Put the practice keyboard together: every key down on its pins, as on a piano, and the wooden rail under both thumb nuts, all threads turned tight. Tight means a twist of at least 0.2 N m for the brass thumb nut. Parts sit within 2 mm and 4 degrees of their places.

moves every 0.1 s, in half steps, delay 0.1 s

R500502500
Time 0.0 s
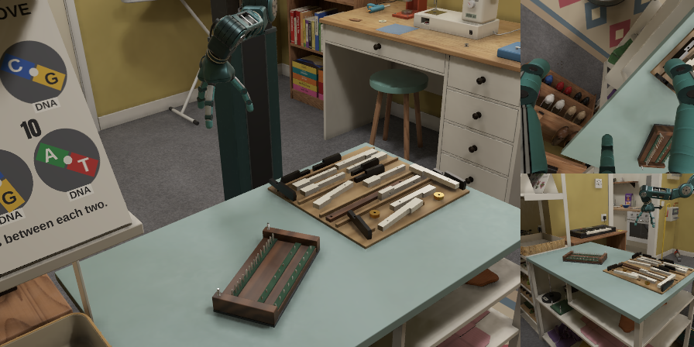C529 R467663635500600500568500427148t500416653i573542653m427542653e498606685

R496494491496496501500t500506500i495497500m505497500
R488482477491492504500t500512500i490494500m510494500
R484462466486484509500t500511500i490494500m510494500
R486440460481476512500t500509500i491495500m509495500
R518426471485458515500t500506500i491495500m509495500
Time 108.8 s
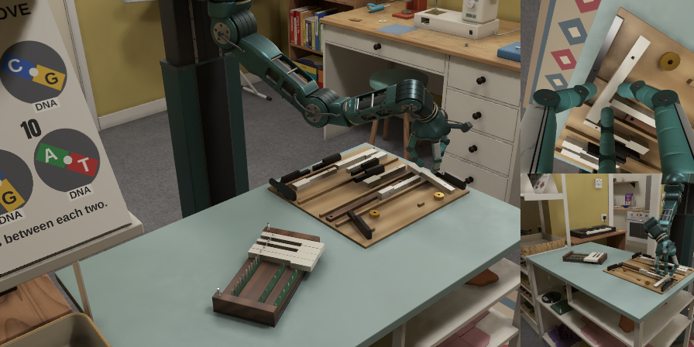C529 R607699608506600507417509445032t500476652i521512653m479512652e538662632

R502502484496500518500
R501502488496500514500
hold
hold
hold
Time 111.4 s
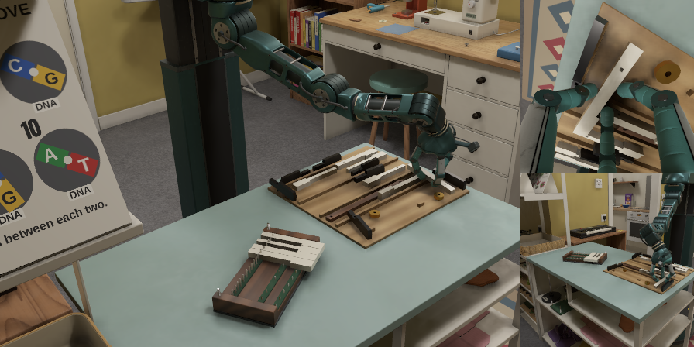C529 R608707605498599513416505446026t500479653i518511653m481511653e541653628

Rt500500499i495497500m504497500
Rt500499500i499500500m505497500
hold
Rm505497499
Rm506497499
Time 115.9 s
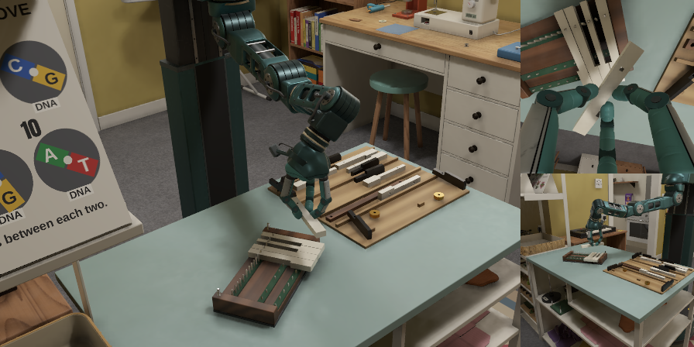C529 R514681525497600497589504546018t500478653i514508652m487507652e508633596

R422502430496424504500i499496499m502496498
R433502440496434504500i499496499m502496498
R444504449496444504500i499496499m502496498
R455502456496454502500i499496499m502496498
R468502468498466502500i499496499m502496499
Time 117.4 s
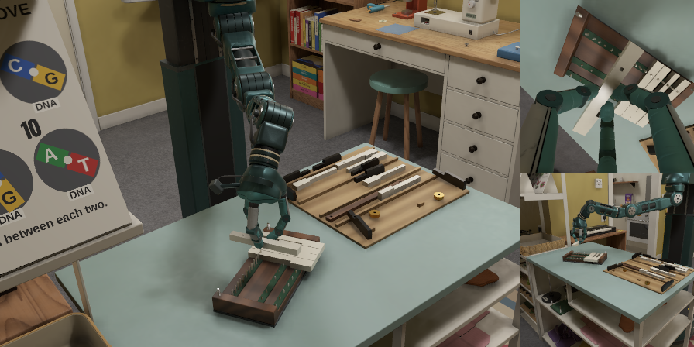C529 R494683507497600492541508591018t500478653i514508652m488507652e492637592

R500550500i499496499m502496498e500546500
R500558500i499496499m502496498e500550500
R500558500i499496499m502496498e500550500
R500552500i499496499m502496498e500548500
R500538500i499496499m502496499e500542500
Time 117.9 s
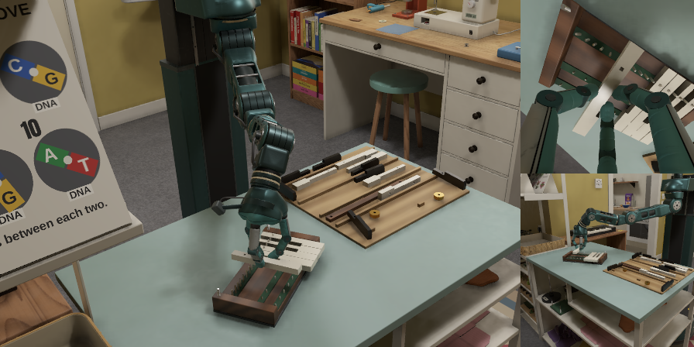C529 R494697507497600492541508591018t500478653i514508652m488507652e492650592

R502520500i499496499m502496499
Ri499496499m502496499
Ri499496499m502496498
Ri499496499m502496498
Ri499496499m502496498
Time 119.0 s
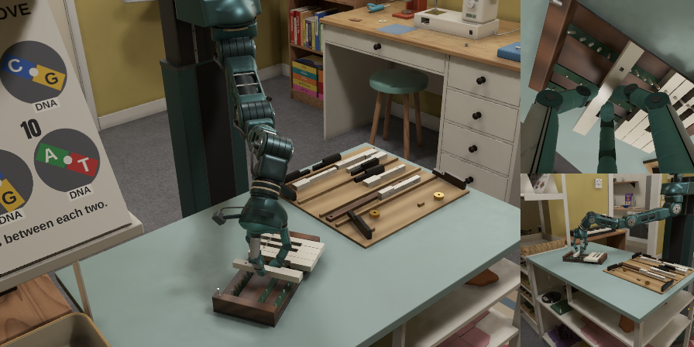C529 R494700508499600493540507591018t500478653i514508652m488507652e492654593

R500510500i499496499m502496498
R500512500i499496499m502496498
R500512500i499496499m502496498
R500510500i500497499m502496498
Ri500497499m502496498
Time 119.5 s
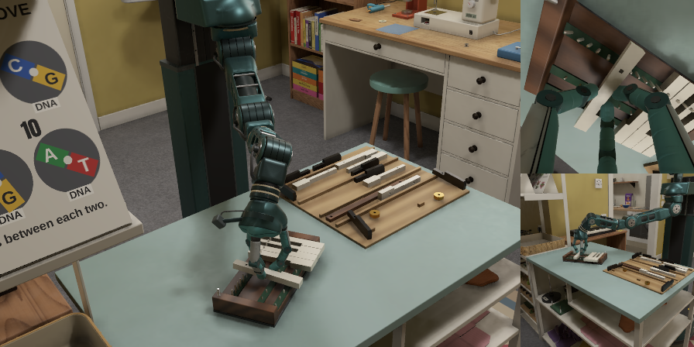C529 R494702508499600493540507591017t500478653i513508652m488507652e492654593

Ri500497500m502496499
Ri500497500m501496499
Ri500497500m501496499
R500500500i500497499m502496498
R500496500i500497499m502496498
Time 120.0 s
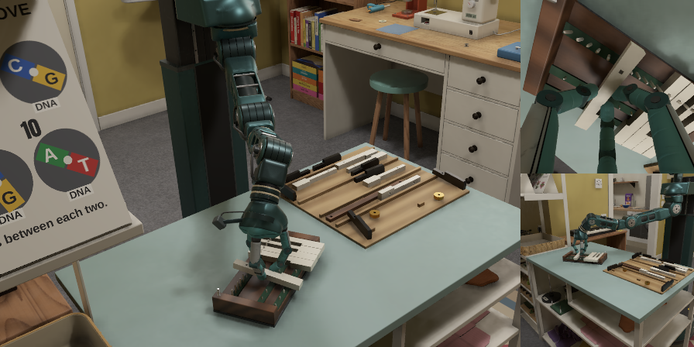C529 R494702508499600493540507591017t500478653i513508652m488507652e492655593

R500492500i500497499m502496498
R500490500i500497500m501496499
R500490500i499496499m501496499
R500490500i499496499m501496499
Ri499496499m501496499
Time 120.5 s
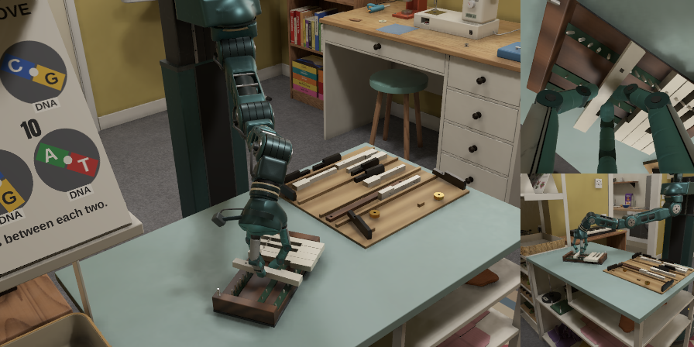C529 R494700508499600493540507591018t500478653i514508652m488507652e492654593

Ri499496499m501496499
Ri499496499m501496499
Ri500496499m501496499
Ri500496500m501496499
R500502500498498496500i500496500m501496499
R500502502497498492500i499496499m501496499
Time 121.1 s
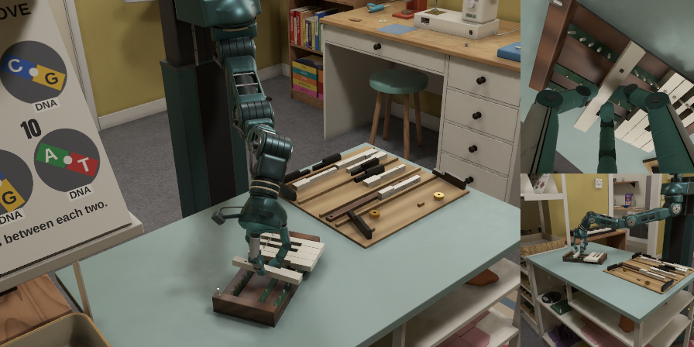C529 R494699508499600493540507591018t500478653i514508652m488507652e491654593

R498504502495498489500i499496499m501496499
R498504502495498489500i499496499m501496499
R498506502i500496499m501496499
R500506500498500496500i499496499m501496499
R502508500i499496499m501496499
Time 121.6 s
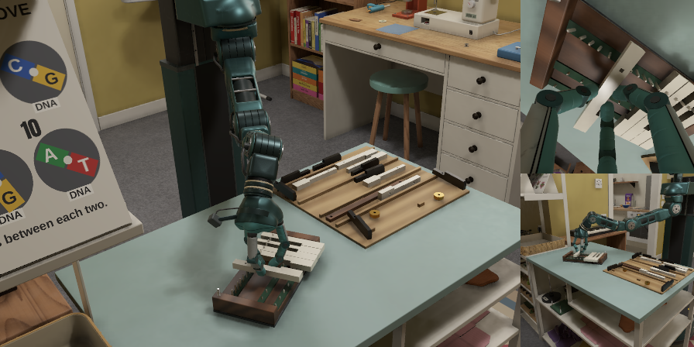C529 R494700508506599490539507592018t500478653i513508652m488507652e489660594

R500510500i499496499m501496499
R500512500i499496499m501496499
R500512500i500496499m501496499
Ri500496499m501496499
Ri499496499m501496499
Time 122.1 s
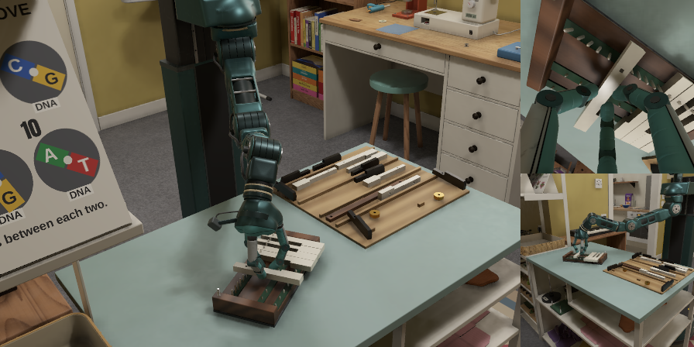C529 R494702508507599489539507592017t500478653i513508652m488507652e489661594

Ri499496499m501496499
R500502500i499496499m501496499
Ri499496499m501496499
R500506500i500496499m501496499
R500508500i500496499m501496499
R500512500i500496499m501496499
R500512500i500497499m501497499
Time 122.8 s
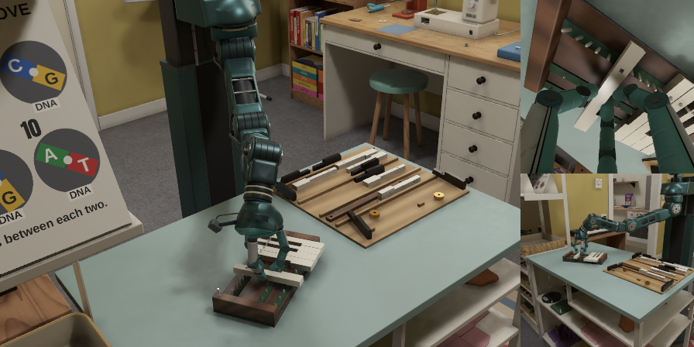C529 R494703508507599489539507592018t500478653i513508652m488507652e489662594

R500510500t500502499i500499499m500499499
Rt500499500i501500500m499500500
Rt500499500m499501500
Rt500498500i502501500m498501500
Rt500498500i503502500m497501500
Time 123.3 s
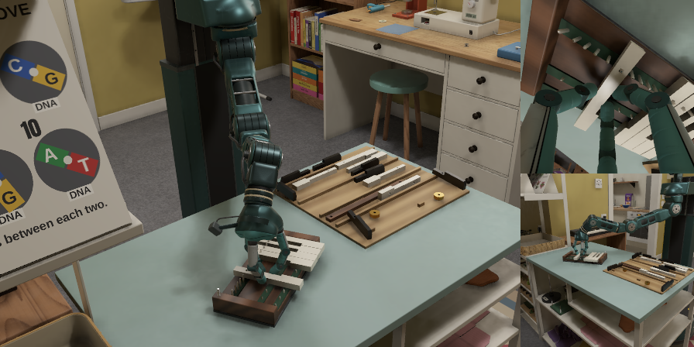C529 R494704508507599489539507592020t500476653i514508652m487508652e489662594

Rt500496499i504502500m496502500
Rt500498499i505503500m496503500
Rt500501500m495503501
Rt500503500m496502500
hold
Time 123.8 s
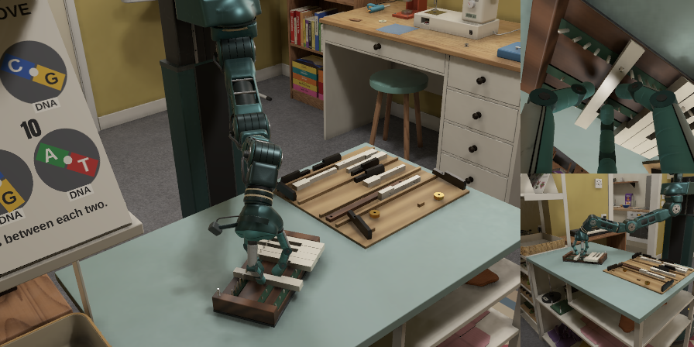C529 R494704508507599489539507592029t500474652i519511652m482511652e489662594

R500498500i502501501
R500494500
R500488500
R500484500
R500486500
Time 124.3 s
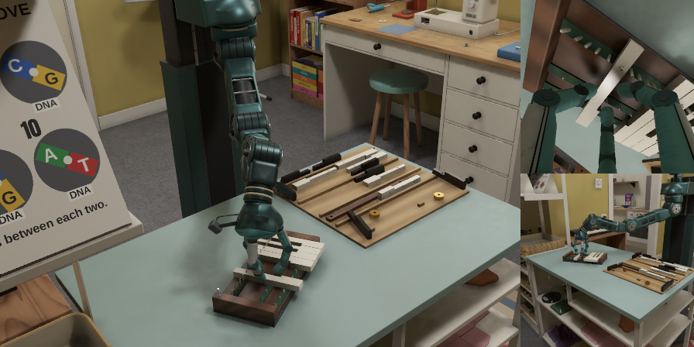C529 R494702508507599489539507592031t500476652i521512653m480512652e489661594

hold
hold
hold
R500484500t500504500i497498500m502499500
R506464503t500503499i496497498m504498499
R524456517500498502500t500501500i498499500m501499500
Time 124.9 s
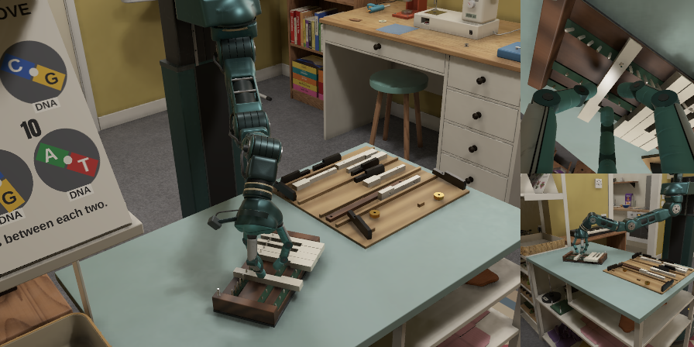C529 R494699508507599489539507592028t500478652i520511653m481511652e489659594

R548464538502494502500t500501499i498499499m502499499
R576482557502490502500t500504499i495497498m504498498
R594494571502488502500t500499500i499500500m500500501
R606504579504488502500t500502500i497498499m503498499
R607504581504488502500t500499502i503501502m498501502
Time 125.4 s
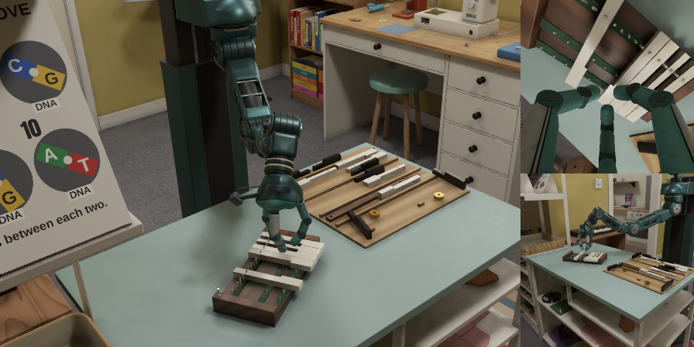C529 R510692520506599490533508594021t500480651i515509651m484509651e500670600

R609504581504488502500t500502500i498499500m502499499
R609502583504488502500t500499500i502501501m498501501
R609502583504486502500t500499500
R607502581504486502500
R607504581504488502500
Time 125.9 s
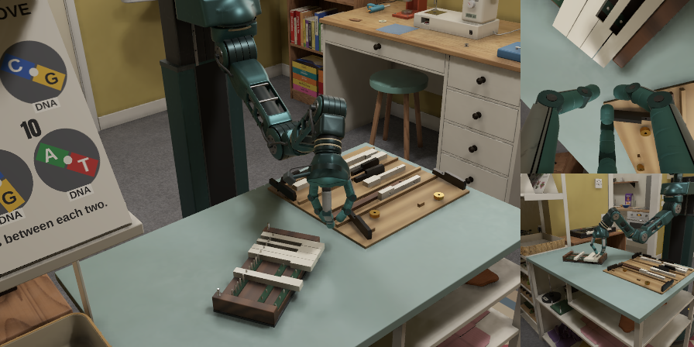C529 R538692541505600492522507597023t500480652i517510652m483510652e516677610

R607502581504488502500
R607502581504488502500
R609502581504486502500
R608502579502486502500
R607502581502488502500
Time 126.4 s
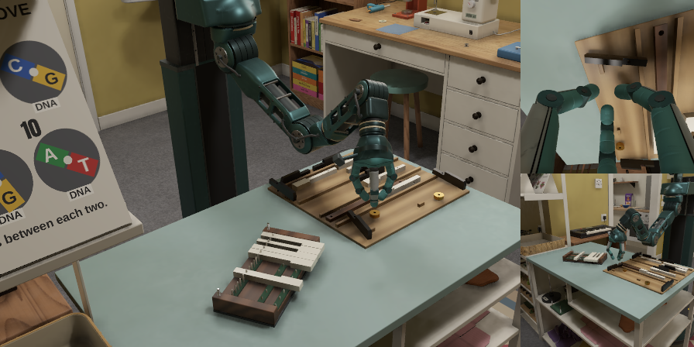C529 R565692562503600495511504599024t500479652i517510652m483510652e532677622

R605502581504488502500
R605502581504488502500
R608502579502486500500
R607502581502486500500
R606502579502488500500
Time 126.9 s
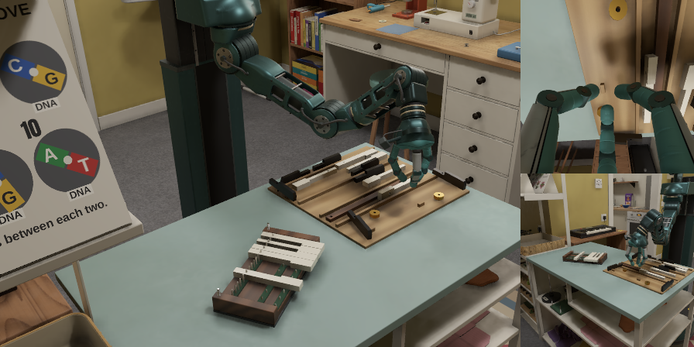C529 R593692583502600497499503600024t500479652i517510652m483510652e546669634

R598502576502490500500
R589502569502490500500
R580502560502490500500
R563510546502492500500
R546522534502494498500
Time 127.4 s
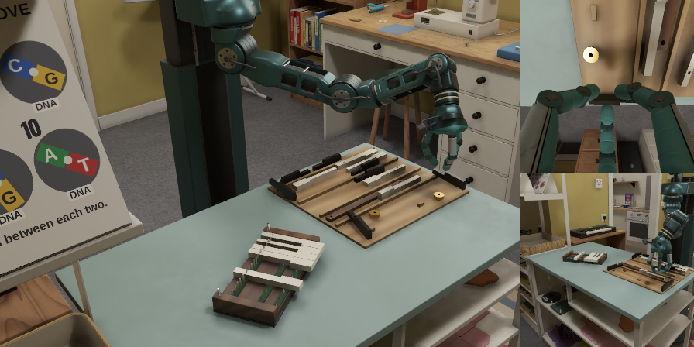C529 R616693600500600499490501600024t500479652i517510652m483510652e557653644

R524532519
R509532507
R502524500
hold
hold
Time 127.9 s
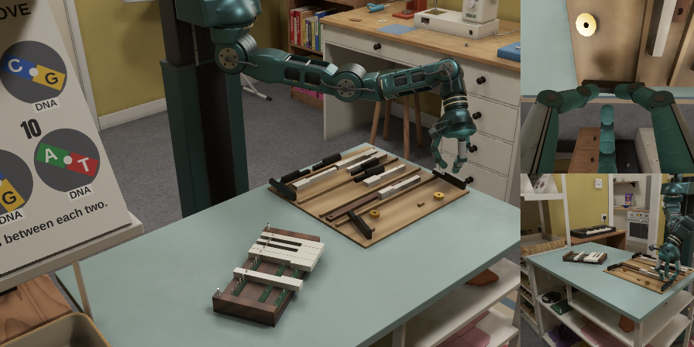C529 R620699604500600500488500599024t500479652i517510652m483510652e557652645

hold
R498516500498500500500
R498530500
R498532500
R498524500
